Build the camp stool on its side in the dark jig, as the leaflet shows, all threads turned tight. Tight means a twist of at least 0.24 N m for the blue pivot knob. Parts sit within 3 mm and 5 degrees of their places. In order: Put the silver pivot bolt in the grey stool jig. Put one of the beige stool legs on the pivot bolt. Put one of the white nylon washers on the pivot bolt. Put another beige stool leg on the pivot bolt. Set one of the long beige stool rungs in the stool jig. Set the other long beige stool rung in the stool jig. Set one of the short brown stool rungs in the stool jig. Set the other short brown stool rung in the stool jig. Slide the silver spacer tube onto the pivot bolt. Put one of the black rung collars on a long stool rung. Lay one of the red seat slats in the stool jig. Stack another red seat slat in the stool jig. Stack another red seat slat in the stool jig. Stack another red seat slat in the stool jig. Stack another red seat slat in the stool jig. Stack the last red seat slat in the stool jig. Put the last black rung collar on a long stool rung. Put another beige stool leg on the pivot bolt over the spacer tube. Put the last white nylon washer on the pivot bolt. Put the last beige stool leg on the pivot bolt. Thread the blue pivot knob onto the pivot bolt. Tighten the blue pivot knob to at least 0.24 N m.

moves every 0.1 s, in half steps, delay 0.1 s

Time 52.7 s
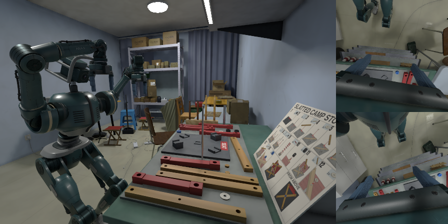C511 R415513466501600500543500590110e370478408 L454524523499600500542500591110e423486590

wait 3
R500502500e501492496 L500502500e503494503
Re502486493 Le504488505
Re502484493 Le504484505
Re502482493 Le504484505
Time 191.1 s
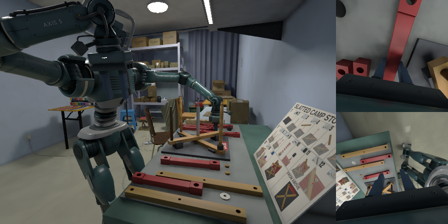C511 R463513371505598518404500528043e389480346 L576592504499600501469500405031e529497547

Re500498500 L505440494500506500500e498470507
L508418491500508500500e495458510
L509404487500512500500
L508396485500514500500
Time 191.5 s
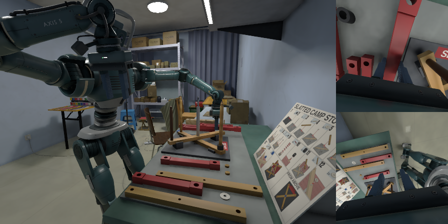C511 R463513371505598518404500528043e389480346 L577580502499600500466500406031e528492549

L510392483501516502500
L513392482501518502500
L516392477500520500500
L520400469500528500500
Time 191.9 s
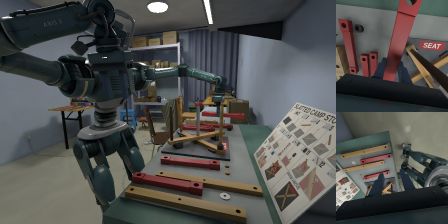C511 R463513371505598518404500528043e389481347 L579558499499600501455500411031e528484549

L525410464500534500500
L528416459500538500500
L527424457500538500500e508470441
L525442457499538498500e509476439
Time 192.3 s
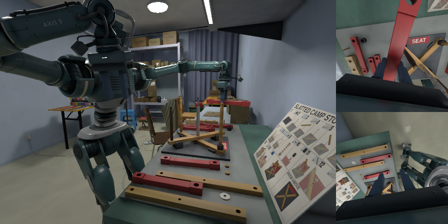C511 R463513371505598518404500528043e389481347 L585538491498600501436500423031e529478541

L522462460499538498500
L515480460500538500500
L510488462500538500500
L500492463500538500500
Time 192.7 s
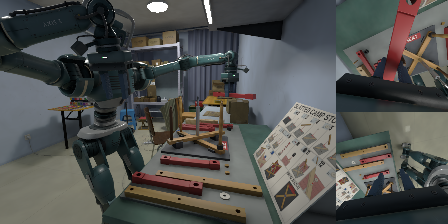C511 R463513371505598518404499528043e389480346 L589528482499600501417499444031e531475529

L492492465499538498500
L484492465499538498500
L475492466500538500500
L470492467500536500500
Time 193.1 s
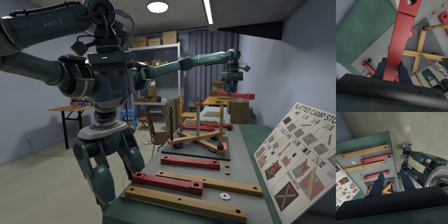C511 R463513371505598518404500528043e389480346 L588527475499600501405500470031e531474523

L466492468500536500500
L464492469500538500500
L461492468500538500500
L462494469498536501500
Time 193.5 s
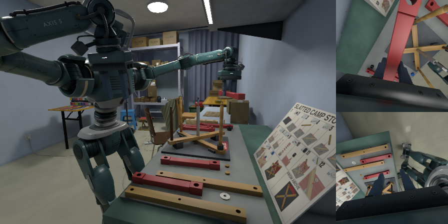C511 R463513371505598518404500528043e389480346 L581525468500600501400500497031e530473523

L464494471498534501500
L472496475500530500500
L477500478500524500500
L483502484501516502500
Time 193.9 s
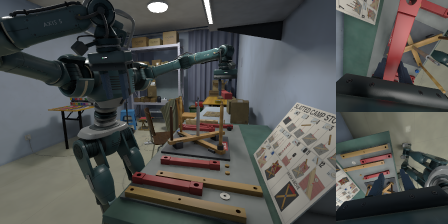C511 R463513371505598518404500528043e389480346 L573524461500600501402500522031e530472523

L490502493501510502500
L495500497
hold
hold
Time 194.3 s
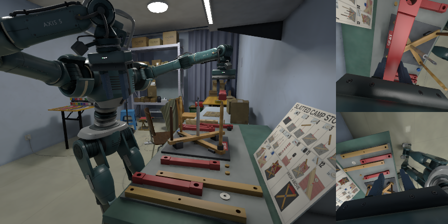C511 R463513371505598518404500528043e389480346 L571524459499600501405499531031e530472522

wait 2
L500510500
L499520498
L500530500e499502504
L500534500e501506504
L501530502
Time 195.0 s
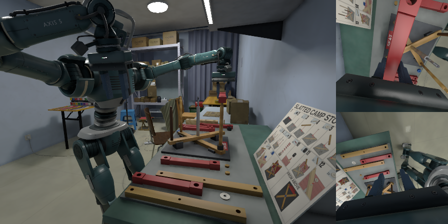C511 R463513371505598518404500528043e389480346 L571528459499600501405499531031e530473522

L499528502
L501528502
L501530502
L500524500
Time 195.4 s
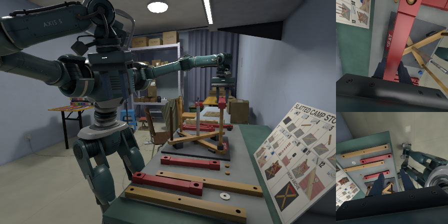C511 R463513371505598518404500528043e389480347 L571535459499600501405499531031e531475523

L500518500
hold
hold
hold
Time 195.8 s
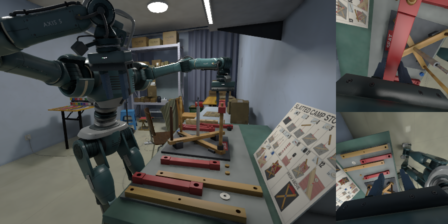C511 R463513371505598518404500528043e389480347 L571539460499600501405499531031e532477523

hold
L500500500
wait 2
L500506500
L500516500
L500534500
L500548500
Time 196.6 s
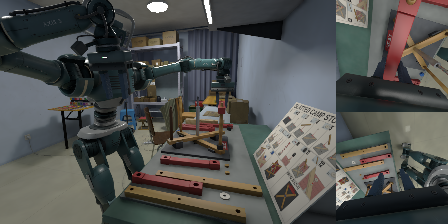C511 R463513371505598518404500528043e389480347 L571541460499600501405499531031e532478523

L500568500
L500580500
L499590498
L500590500499500498500
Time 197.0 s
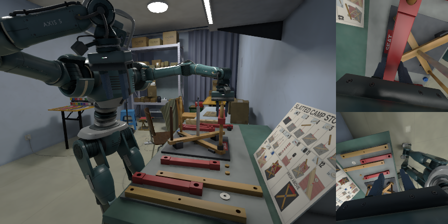C511 R463513371505598518404500528043e389480347 L570554460499600501405499531031e533484522

L500582500
L500570500
L500554500
L500540500
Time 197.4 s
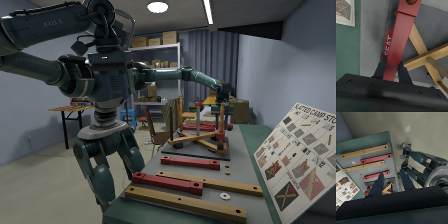C511 R463513371505598518404500528043e389480347 L570572460500600501405499531031e533493520

L499524498e501506489
L499514498
L500506500
L501504502500500500512
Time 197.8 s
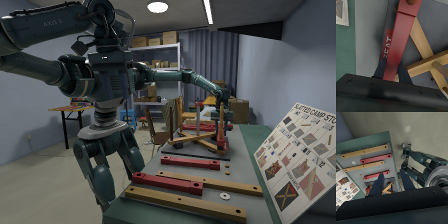C511 R463513371505598518404500528043e389480347 L570578460500600501405499531031e533495518

hold
L500500500
hold
hold
hold
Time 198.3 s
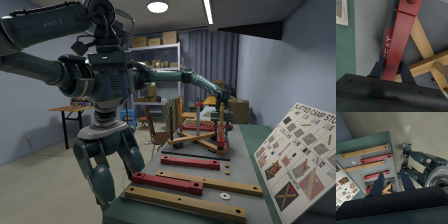C511 R463513371505598518404500528043e389480347 L570578460500600501405499531043e533495518

L500492500
L499480502
L496460507500498500500
L492442515500494500500
L481426528500488500500
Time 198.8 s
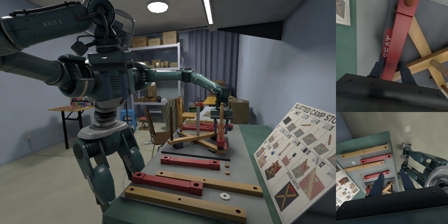C511 R463513371505598518404500528043e389480347 L570574460500600501405500530043e533493520

L471418544500480500500
L463420552500476500500
L462428557500476500500
L460454562501474502500
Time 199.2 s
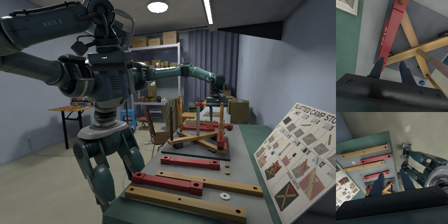C511 R463513371505598518404500528043e389480347 L565558468500600501402500518043e532484533

L455484567501470502500
L450510577501466502500e472500581
L446524585501464502500e466506583
L444530587500462500500
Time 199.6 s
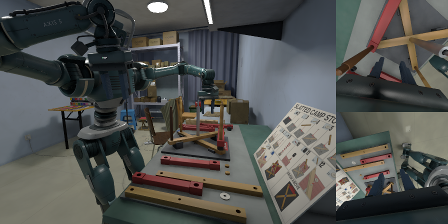C511 R463513371505598518404499528043e389480347 L555552482500600501400500496043e527481550

L444532587500460500493
L450532585501460502500
L460534583502462501500
L488532579502462499500
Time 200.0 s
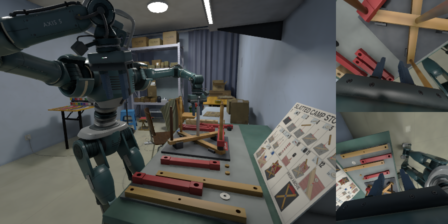C511 R463513371505598518404500528043e389480346 L544559501500600500405500468036e517486569

L515532573500462500500
L545532568501464502500
L568530568501462502500
L577530565500462500500
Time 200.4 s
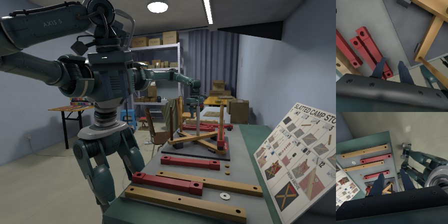C511 R463513371505598518404500528043e389480346 L546565517499600501418500443036e508492579

L579530564499462498500
L579530564500462500500
L582530566500462500500
L579530564499462498500
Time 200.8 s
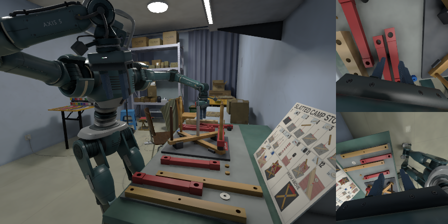C511 R463513371505598518404500528043e389480347 L562572531499600501437500422036e509493578

L576530561501464498500
L565526552502470499500
L552524541500476500500
L535518527499484498500
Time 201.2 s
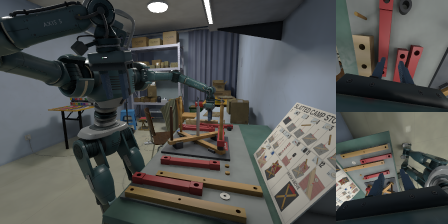C511 R463513371505598518404500528043e389480347 L578578544499600501459500409036e515494572

L522512517499490498500
L510506507
hold
hold
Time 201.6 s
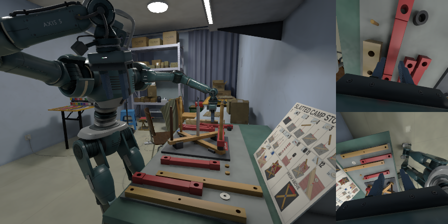C511 R463513371505598518404500528043e389480347 L583581548499600500467500406036e518496568

hold
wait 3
L500506500
L500512500
L500518500
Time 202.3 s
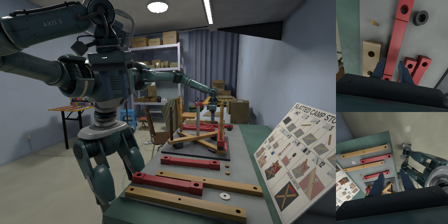C511 R463513371505598518404500528043e389480347 L583582548499600500467500406036e518496568

L500522500502500499500
L498524501
L498522501
L500518500
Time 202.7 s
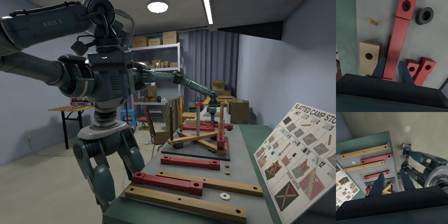C511 R463513371505598518404500528043e389480347 L583586548499600501467501406036e519497567

L502512499
L502506499
hold
hold
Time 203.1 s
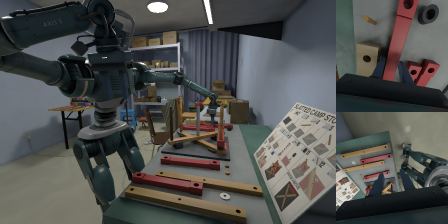C511 R463513371505598518404500528043e389480347 L583589549499600501467501406036e519498566

hold
L500506500
L500514500
L500518500
L498514501
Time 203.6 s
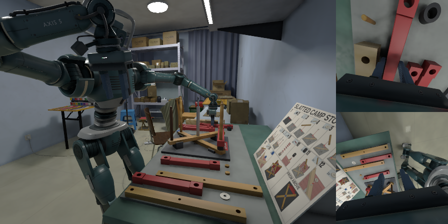C511 R463513371505598518404500528043e389480346 L583591548499600501467501406036e520499565

L500508500
hold
hold
hold
L498500501500498500464
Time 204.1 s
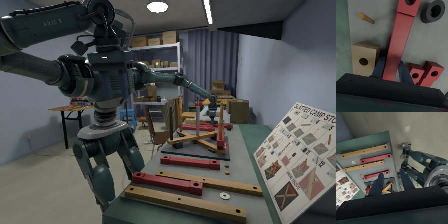C511 R463513371505598518404500528043e389480346 L583592549499600501467501406036e520500565

hold
L500500500500500500500
hold
hold
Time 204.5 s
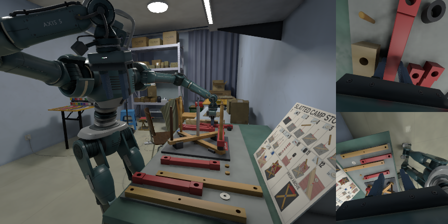C511 R463513371505598518404500528043e389480346 L583592549499600501467501406031e520500565

hold
L499492498
L499480496500502500500e497484505
L499458490500506500500
L498440478500512500500
L495426460500520500500
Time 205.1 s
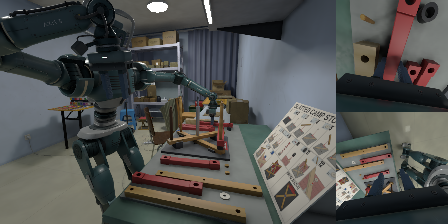C511 R463513371505598518404499528043e389480347 L583588547500600501465501406031e519497566

L491416442500528500500
L491412432500534500500
L489412428500536500500
L489412426501538502500
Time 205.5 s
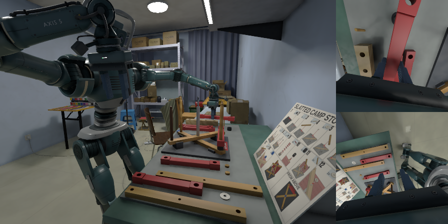C511 R463513371505598518404500528043e389480347 L581571536500600501448501414031e518492568

L489412426501538502500
L488412424498536501500e516468475
L489414426498536501500e516466470
L489414428500536500500e515462466
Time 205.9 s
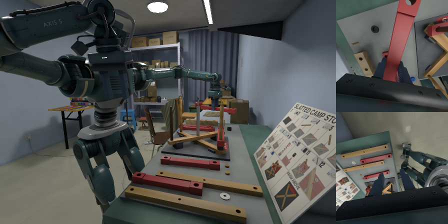C511 R463513371505598518404499528043e389480347 L579553520500600501427500432031e520486564

L489414426500538500500
L488420424500538500500
L488430424500538500500
L490452424500538500500
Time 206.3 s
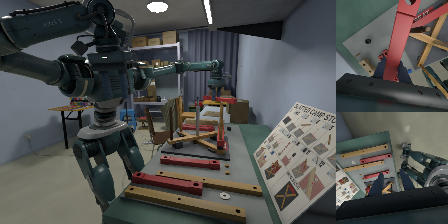C511 R463513371505598518404499528043e389480347 L577535505500600501411500454031e523478557

L490470422498538501500
L490484422500538500500
L490488422500540500500
L490490422500540500500
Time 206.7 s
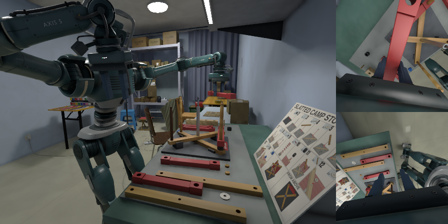C511 R463513371505598518404500528043e389480347 L575527488500600501402500481031e527475546

L490490422498538501500
L490490424498538501500
L489490426500536500500
L492494436500532500500e503490445
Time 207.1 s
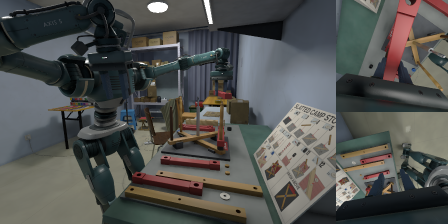C511 R463513371505598518404500528043e389480347 L573525472499600501401499510031e530473533

L493498448500526500500
L496500466499518498500
L496500480498510499500
L498500492498504501500
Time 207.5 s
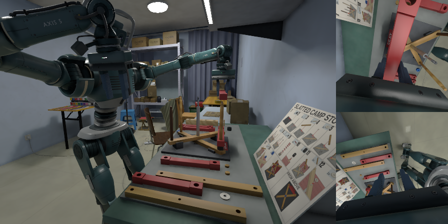C511 R463513371505598518404500528043e389480346 L571525460500600501404499529031e530472523

L499500498
hold
hold
L500500500
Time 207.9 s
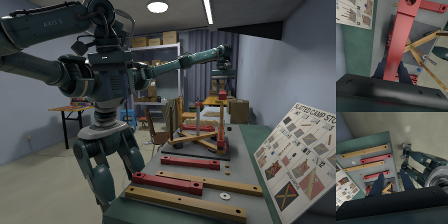C511 R463513371505598518404500528043e389480346 L571525459499600500405499531031e530472522

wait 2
L500508500
L498520501
L499530502
L501534502
L500532500
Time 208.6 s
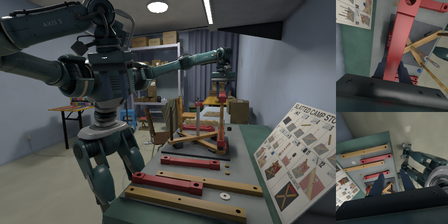C511 R463513371505598518404500528043e389480346 L571528459499600500405499531031e531474523

L500528500
L500526500
L500530500
L500526500
